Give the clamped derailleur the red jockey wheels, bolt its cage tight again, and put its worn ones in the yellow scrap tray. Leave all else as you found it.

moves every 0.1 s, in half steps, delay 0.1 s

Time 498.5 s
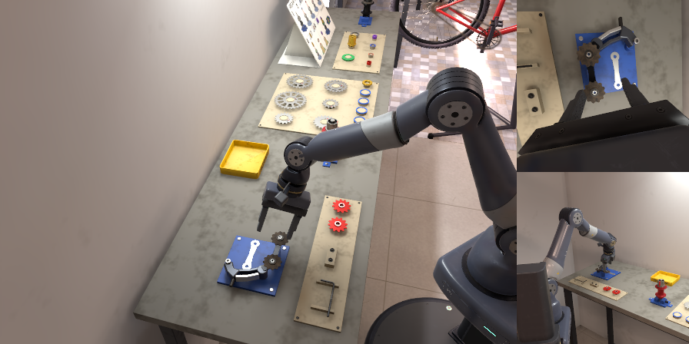C543 R503714420467591474408476532068e589614415

R516498502464572485500
R514498504471556488500
R510498501481538491500
R506498501490518497500
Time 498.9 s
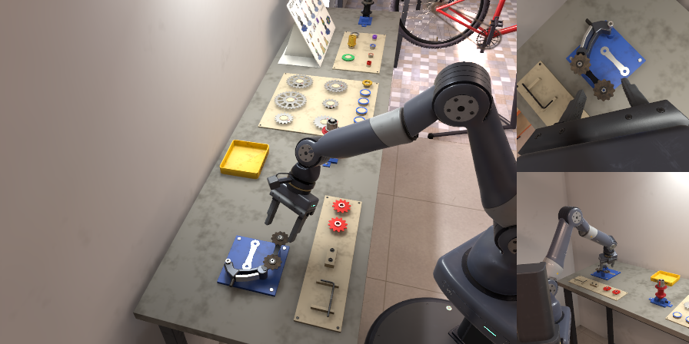C543 R506714421461587469436499577068e592613416

hold
hold
hold
hold
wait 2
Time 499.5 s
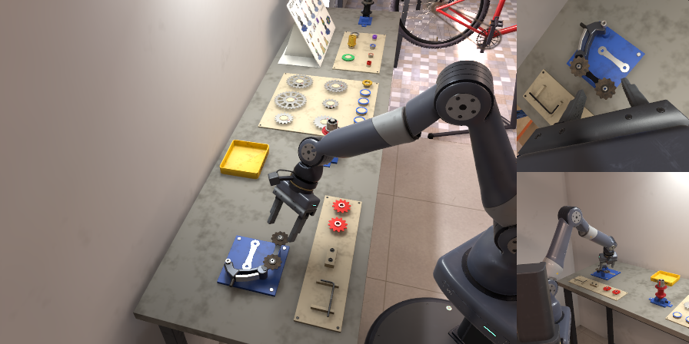C543 R506714421461587469438500578068e592612416

R500518500
R500534500
R500538500
R500526500500500500479
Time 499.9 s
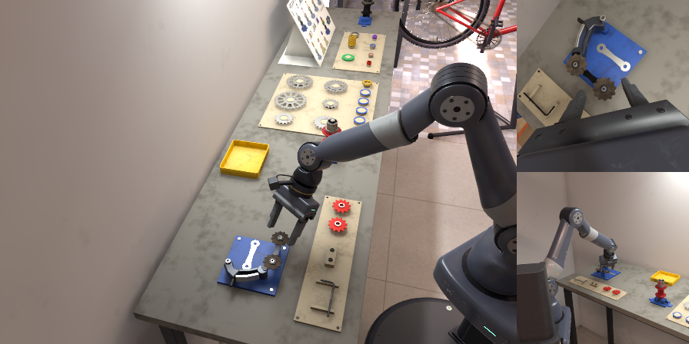C543 R506719421461587469437500578068e589615417

R502516500
hold
hold
hold
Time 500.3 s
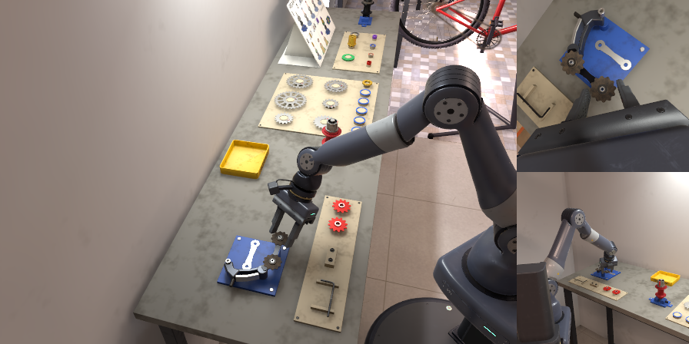C543 R506722421461587469437500578051e588615418

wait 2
R500494500
R500486500
R500468502500502500500
R496452514502506500500
R485460550502520498500
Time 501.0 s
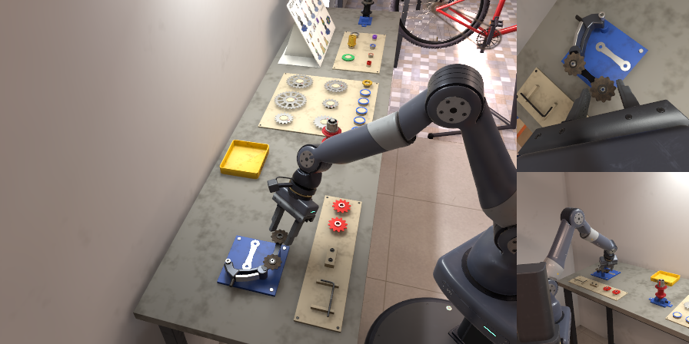C543 R505717421461587469438500579051e591613417

R470478589503534496500
R460494614502544498500
R459498622504548501500
R459500624504550503500
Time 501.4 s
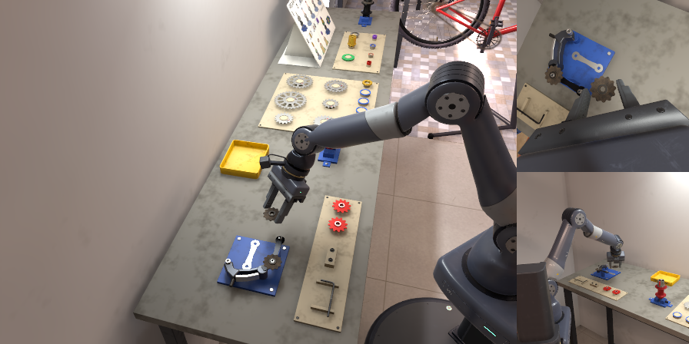C543 R497713444455588484465500594051e588617423

R457500625503550506500
R459498624503550508500
R458498628503550510500
R457498625500548512500
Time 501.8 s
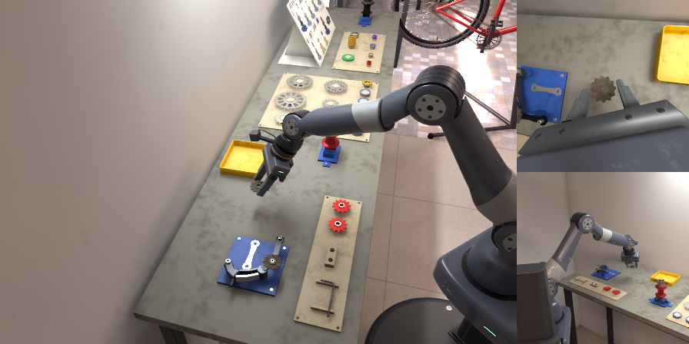C543 R489713468449586500497498600051e583625432

R457502621500542514500
R460514618500532512500
R465526610499518506500
R469532595499508504500
